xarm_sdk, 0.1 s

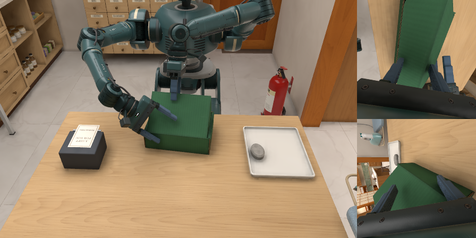R 605 -40 96, 5 81 -59, 28 -57 -77, 90. L 491 -12 157, 34 -4 -94, 93 -10 34, 57. Base. Camera 1362 76 742, -78 -7 -62, -8 100 -2
right.set_servo_cartesian([604.7, -40.3, 95.5, -127.3, -15.0, 7.6])
right.set_gripper_position(697)
left.set_servo_cartesian([490.8, -11.7, 156.8, 159.9, 0.2, 83.8])
left.set_gripper_position(443)
base.move(0.0, 0.0, 0.0)

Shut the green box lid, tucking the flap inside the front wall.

right.set_servo_cartesian([604.7, -40.3, 95.3, -127.3, -15.0, 7.6])
left.set_servo_cartesian([498.8, -12.6, 139.1, 159.8, 0.2, 83.7])
left.set_gripper_position(441)
base.move(0.1, 0.0, 0.0)
